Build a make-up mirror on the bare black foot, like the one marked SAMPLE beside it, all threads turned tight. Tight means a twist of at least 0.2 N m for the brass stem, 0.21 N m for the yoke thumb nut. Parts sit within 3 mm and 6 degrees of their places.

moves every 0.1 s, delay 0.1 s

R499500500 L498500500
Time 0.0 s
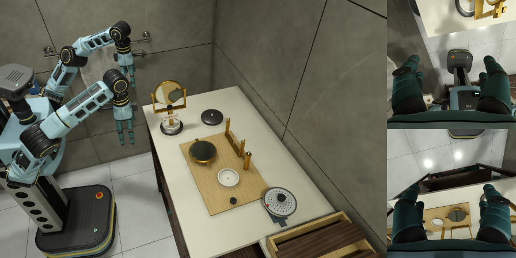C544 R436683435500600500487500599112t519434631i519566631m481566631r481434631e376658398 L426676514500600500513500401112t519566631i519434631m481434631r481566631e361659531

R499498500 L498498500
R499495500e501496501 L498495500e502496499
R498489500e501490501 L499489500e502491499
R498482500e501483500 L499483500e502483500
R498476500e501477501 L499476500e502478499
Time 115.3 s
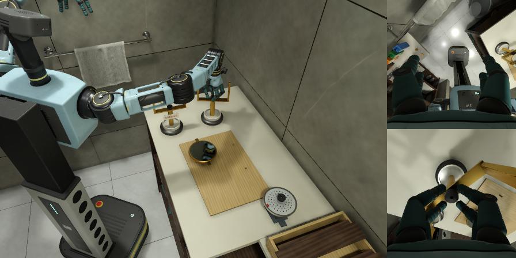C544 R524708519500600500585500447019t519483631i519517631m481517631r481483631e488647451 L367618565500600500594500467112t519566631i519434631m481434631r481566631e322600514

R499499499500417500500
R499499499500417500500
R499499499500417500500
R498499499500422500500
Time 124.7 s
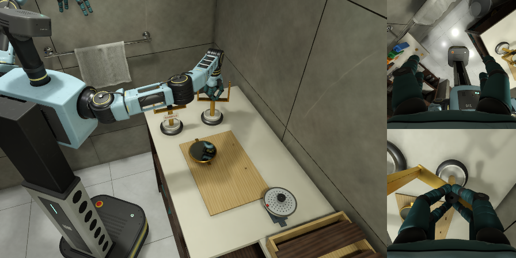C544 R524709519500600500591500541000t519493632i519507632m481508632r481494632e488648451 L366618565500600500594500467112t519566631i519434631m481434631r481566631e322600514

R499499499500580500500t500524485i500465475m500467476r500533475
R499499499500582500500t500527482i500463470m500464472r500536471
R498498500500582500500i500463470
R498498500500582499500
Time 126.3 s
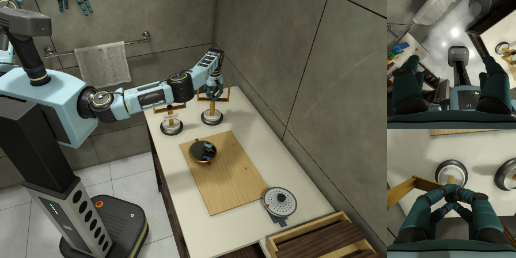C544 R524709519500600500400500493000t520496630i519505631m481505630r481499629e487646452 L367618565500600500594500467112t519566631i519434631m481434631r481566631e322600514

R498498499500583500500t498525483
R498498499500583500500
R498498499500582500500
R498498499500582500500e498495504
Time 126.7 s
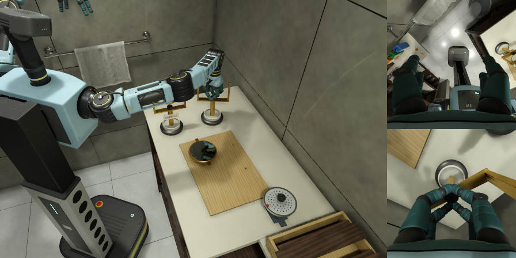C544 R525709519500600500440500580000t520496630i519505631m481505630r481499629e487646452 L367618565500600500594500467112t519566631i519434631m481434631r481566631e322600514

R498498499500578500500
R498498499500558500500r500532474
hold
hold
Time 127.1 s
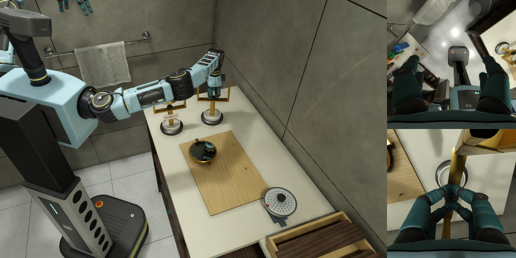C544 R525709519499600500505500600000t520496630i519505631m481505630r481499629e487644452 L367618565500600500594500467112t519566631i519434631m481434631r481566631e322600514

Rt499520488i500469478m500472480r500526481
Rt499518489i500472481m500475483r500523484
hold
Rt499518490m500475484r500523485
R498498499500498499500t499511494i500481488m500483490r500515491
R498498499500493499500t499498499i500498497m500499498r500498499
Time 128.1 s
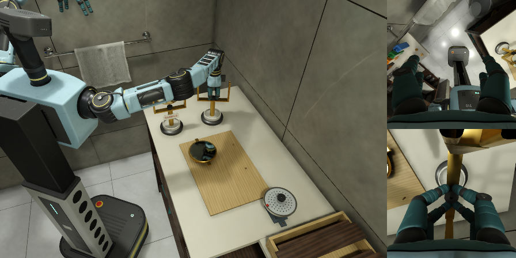C544 R524709519500600500480500598015t519484631i519515631m481516631r481485631e487645452 L366618565500600500594500467112t519566631i519434631m481434631r481566631e322600514

R499499499500428500500i500503500m500502500r500498500
R499499499500423500500i500501500m500499500r500501500
R499499499500421500500
R498499499500421500500
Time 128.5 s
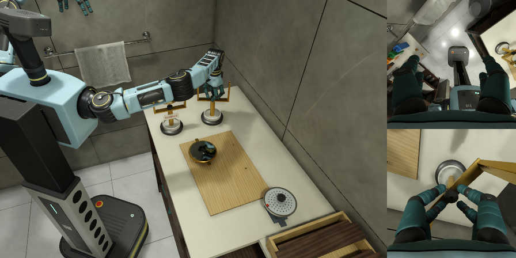C544 R525709519500600500416500554019t519483631i519517631m481517631r481482631e487646452 L367618565500600500594500467112t519566631i519434631m481434631r481566631e322600514

R498499499500421500500e499501502
R498498499501421500500
R498499499500420500500
R498499499501424499500
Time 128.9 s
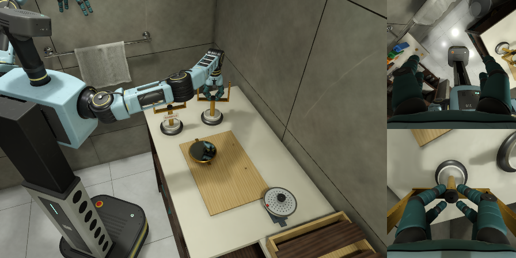C544 R524709519499600500404499472019t519483631i519517631m481517631r481482631e487646452 L366618565500600500594500467112t519566631i519434631m481434631r481566631e322600514

R499499499500444499500
hold
R499499499500486500500
hold
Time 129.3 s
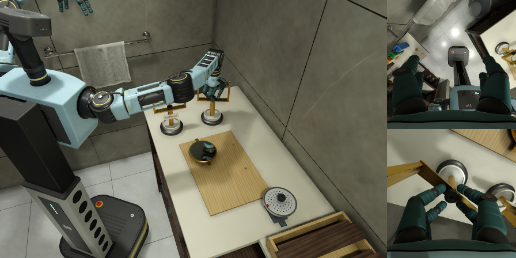C544 R524709519500600500428500431019t519483631i519517631m481517631r481482631e488647451 L366618565500600500594500467112t519566631i519434631m481434631r481566631e322600514

hold
hold
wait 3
R498498499500502500500t500505500i500495500m500496500r500504500
R498498499500504500500
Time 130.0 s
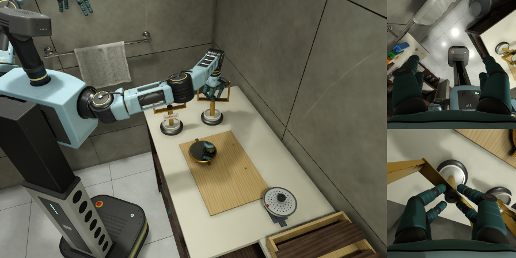C544 R524709519500600500428500430014t519485631i519516631m481515631r481484631e488647451 L366618565500600500594500467112t519566631i519434631m481434631r481566631e322600514

R498498499500506500500t500505500m500496500r500504500
R498499499500507500500t500505500i500495500m500496500r500504500
R499499499500508499500t500505500i500495500m500496500r500504500
R499499499500510499500t500505500m500496500r500504500
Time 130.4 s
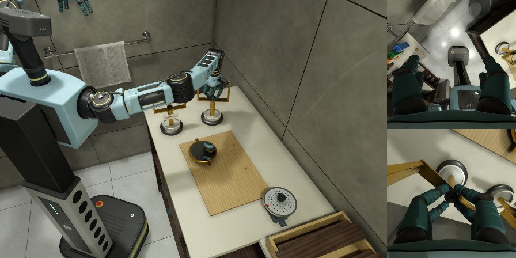C544 R524709519500600500423500436003t519491631i519510631m481511631r481489631e488647451 L366618565500600500594500467112t519566631i519434631m481434631r481566631e322600514

R499499499500518500500t500505500i500495500m500496500r500504500
R498499499500528500500i500495500m500496500r500505500
R498499499500543500500t500500499i500495500m500500501r500505500e499496505
R498499499500556500500t500500499r500505500
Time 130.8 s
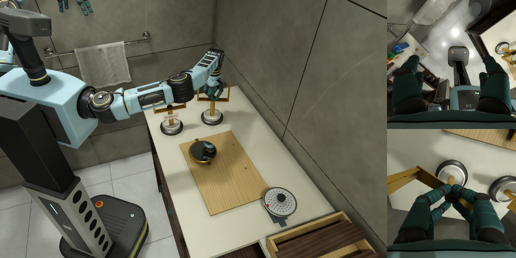C544 R524709519500600500407500463000t519492632i519507632m481510632r481492632e488647451 L367618565500600500594500467112t519566631i519434631m481434631r481566631e322600514

R498499499500565500500t500512494i500485492m500485492r500514492
R498499499500569500500t500523488i500472482m500470481r500527482
R498499499500571500500t499528481i500463469m500462470r500536470
R498498499500571500500t499526482i500464470m500465472r500534472
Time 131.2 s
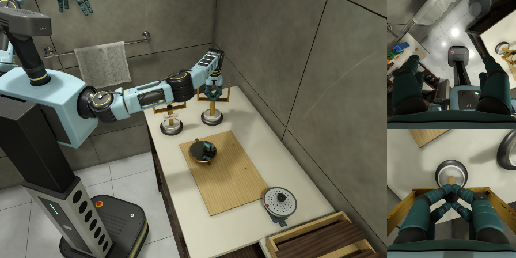C544 R524709519500600500406500535000t519496630i519505631m481505629r481495630e487646452 L367618565500600500594500467112t519566631i519434631m481434631r481566631e321600514

R498498499500571500500t499525483m500466473r500534473
R498498499500571500500
R498498499500572500500e498496503
R498498499500568499500
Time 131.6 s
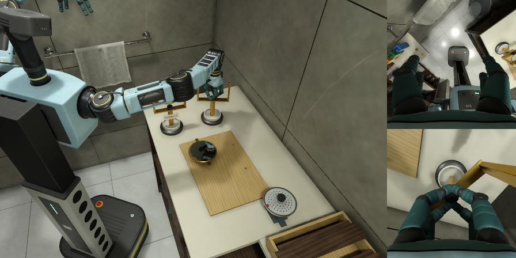C544 R525709519499600500457500590000t519496630i519505631m481505629r481495630e487646452 L367618565500600500594500467112t519566631i519434631m481434631r481566631e321600514

R498498499500550499500
R498498500500529500500
Rt500523486i500466474m500469477r500531477
Rt500518490i500473482m500475484r500524484
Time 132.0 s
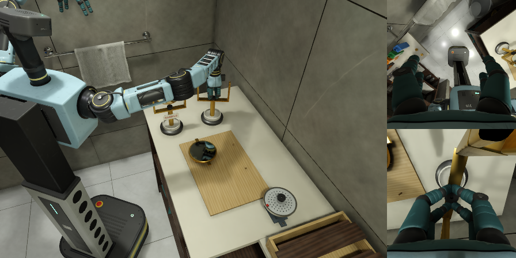C544 R524709519500600500489500599000t519496630i519505631m481505629r481495630e487645452 L367618565500600500594500467112t519566631i519434631m481434631r481566631e322600514

Rt499519489i500471480m500474482r500526482
Rt499522487i500468477m500470479r500529479
Rt499523486i500467475m500469478r500530478
R498498499500498499500t499513491i500477484m500479486r500521486
R498498499500495499500t499495498i500500496m500501497r500499497
R498497499500485499500t500482501i500517500m500518501r500483501
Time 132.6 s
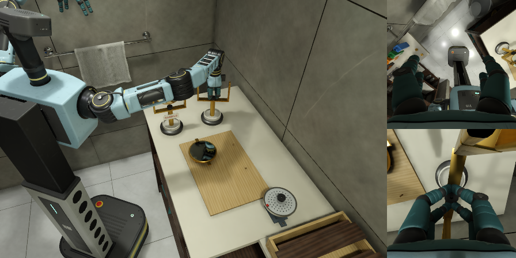C544 R524709519500600500489500599000t519494629i519505630m481505629r481494630e487645452 L367618565500600500594500467112t519566631i519434631m481434631r481566631e322600514

R498497499500473500500t500481502i500519501m500519502r500482502
R498496500500456500500t500484502i500520502m500520503r500482502
R498498499500442500500t500493501i500511501m500510502r500491501
R499499499500432500500t500498500i500504500
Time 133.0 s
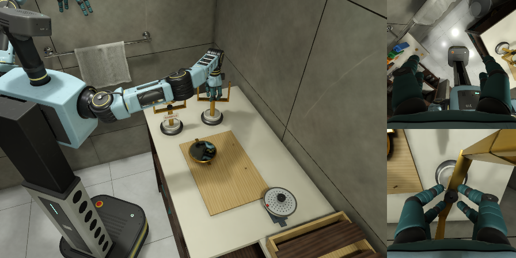C544 R524708519500600500460500591031t519476631i519523631m481523631r481477631e487645452 L366618565500600500594500467112t519566631i519434631m481434631r481566631e321600514

R499499499500428500500m500501500
R499499499500426500500i500499500
R498499499500425500500m500499500
R498499499500425500500e499500503
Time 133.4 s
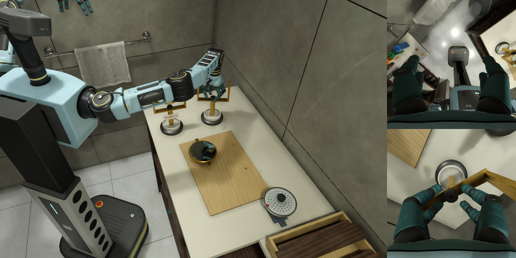C544 R524709519500600500407500538034t519475631i519525631m481525631r481475631e487646452 L367618565500600500594500467112t519566631i519434631m481434631r481566631e322600514

R498499499500425500500
R498499499500425500500
R499498499501425500500
R499499499501425500500
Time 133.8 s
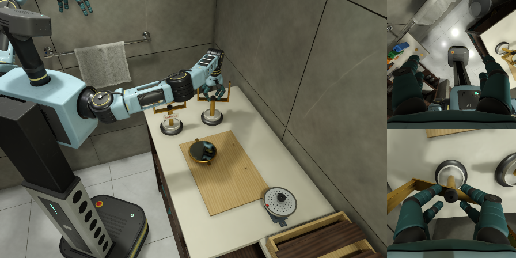C544 R524709519500600500413500450033t519475631i519525631m481524631r481475631e487646452 L366618565500600500594500467112t519566631i519434631m481434631r481566631e322600514

R499499499501425500500
R498499499500425500500
R498499499500426499500
R498499499500426499500e499498501
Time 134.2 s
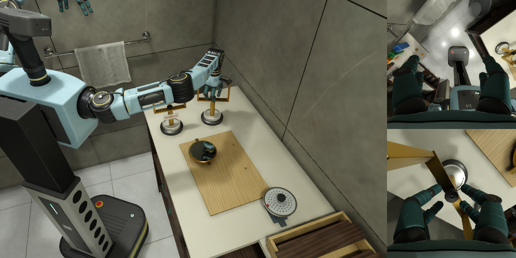C544 R524709519500600500476500403033t519475631i519524631m481524631r481475631e488647451 L367618565500600500594500467112t519566631i519434631m481434631r481566631e322600514

R498499499500425500500
R497499497500425500500
R496498495500425500500
R496499491500425500500
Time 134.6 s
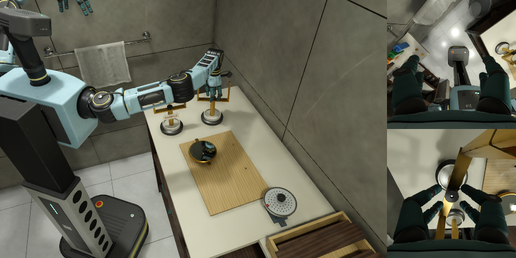C544 R524709518500600500554500416033t519475631i519524631m481524631r481475631e488647451 L366618565500600500594500467112t519566631i519434631m481434631r481566631e322600514

R496499489501429500500
R496499488500448500500
R496499490500469500500
R496498493500487500500
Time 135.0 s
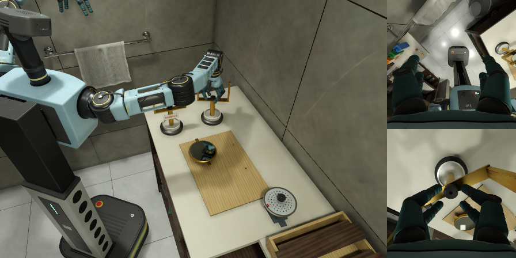C544 R523709515500600500593500463033t519475631i519524631m481524631r481475631e489648446 L366618565500600500594500467112t519566631i519434631m481434631r481566631e322600514

hold
hold
R499499499
hold
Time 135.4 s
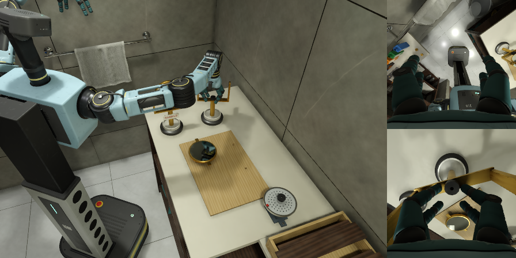C544 R523708515500600500594500467033t519475631i519524631m481524631r481475631e489648445 L366618565500600500594500467112t519566631i519434631m481434631r481566631e322600514

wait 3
Rt500505500i500495500m500494500r500505500
hold
Rt500505500i500495500m500494500r500505500
Rt500505500i500498500m500494500r500505500
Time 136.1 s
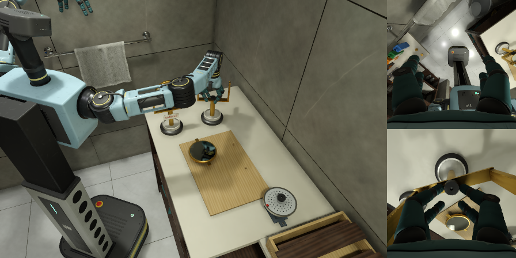C544 R523709515500600500594500467025t519480631i519521631m481519631r481480631e489648446 L366618565500600500594500467112t519566631i519434631m481434631r481566631e322600514

Rt499500500i500501500m500494500r500505500
Rt500499500m500494500r500505500
Rm500494500r500505500
Ri500499500m500494500r500505500
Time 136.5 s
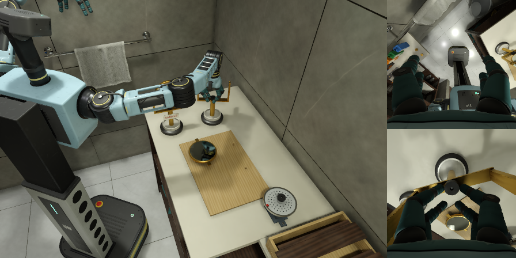C544 R523708515500600500594500467027t519479631i519522631m481513631r481485631e489648446 L366618565500600500594500467112t519566631i519434631m481434631r481566631e322600514

Rm500494500r500505500
Rm500494500r500505500
Rm500495500r500505500
Rr500505500
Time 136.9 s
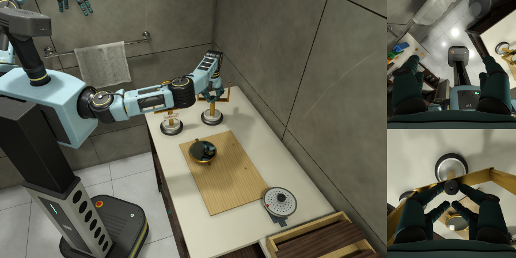C544 R523708515500600500594500467027t519479631i519522631m481506632r481491631e489648446 L366618565500600500594500467112t519566631i519434631m481434631r481566631e322600514

Rr500505500
Rt500507498i500490497m500490495r500509496
Rt500518493i500474489m500475485r500523486
Rt500526488i500462479m500464472r500534474
Rt500527486i500460476m500462469r500536471
hold
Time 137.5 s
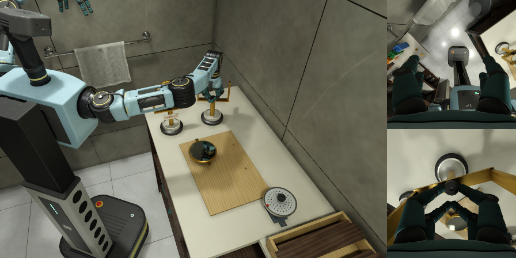C544 R523709515500600500594500467020t519482630i519519631m481504631r481494630e489648446 L367618565500600500594500467112t519566631i519434631m481434631r481566631e322600514

hold
Rt499523489i500464479m500465473r500533475
Rt499518493i500471486m500472481r500526483
Rt500512496i500480492m500480488r500518490
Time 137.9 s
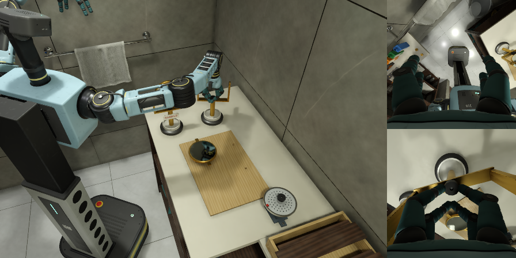C544 R523709515500600500594500467020t518482630i519519631m481504631r481494630e489648446 L366618565500600500594500467112t519566631i519434631m481434631r481566631e322600514

Rt500511496i500481492m500481489r500517490
hold
Rt500512496
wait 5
R499499499
R499501499
R498502499
R498503499500501500500
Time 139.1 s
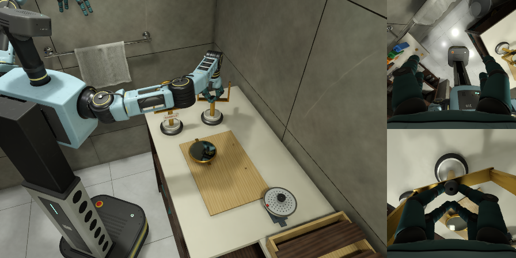C544 R523709515500600500594500467021t518482630i519519631m481504631r481493630e489648446 L366618565500600500594500467112t519566631i519434631m481434631r481566631e322600514

R498504499500502500500t500514495i500478491m500479487r500520489
R498505499500504500500t500516494i500474488m500475484r500524486
R497505500500511500500t500519492i500471485m500472480r500527482
R496505501499522500500t500521491i500467482m500468477r500530479
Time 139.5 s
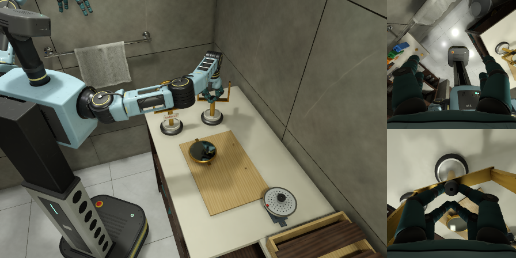C544 R523709515500600501592500461020t518482630i519519630m481504631r481494630e489648445 L366618565500600500594500467112t519566631i519434631m481434631r481566631e322600515

R495504502499532501500t500523489i500464479m500466473r500533475
R494504502499538501500t500525488i500461476m500463470r500536472
R494504502499537501500
R495504502499531500500t501525488e499497505
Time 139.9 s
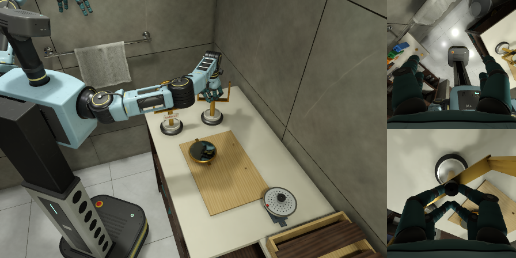C544 R521709516500600501574500433019t518483630i519518630m481503631r481494630e489648446 L366618565500600500594500467112t519566631i519434631m481434631r481566631e322600515

R496504501499522500500i499461476
hold
hold
hold
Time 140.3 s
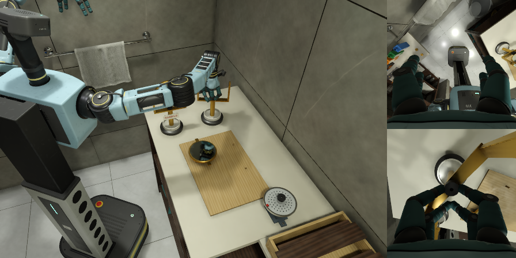C544 R521709516501600501561500420019t518483630i519518630m481503631r481494630e489647446 L366618565500600500594500467112t519566631i519434631m481434631r481566631e322600515

hold
R499504499500501501500
hold
hold
R498504501499515501500
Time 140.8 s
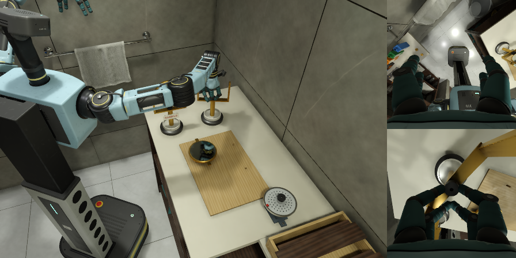C544 R521709516501600501560500420019t518483630i519518630m481503631r481494630e489647446 L366618565500600500594500467112t519566631i519434631m481434631r481566631e322600515

R497504503499529501500
R496504505499541501500
R496504506500545501500
R497504505500540501500
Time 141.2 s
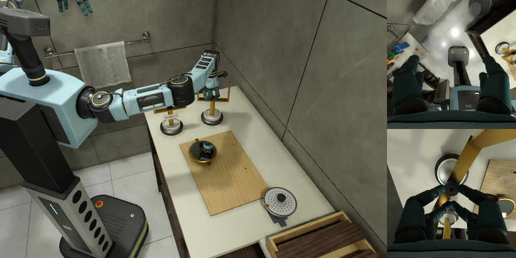C544 R520709518501600501524500403019t518483629i519518630m481503631r481494630e489647448 L366618565500600500594500467112t519566631i519434631m481434631r481566631e322600515

R498504504500532501500
R499504502500520501500
hold
Ri499461476
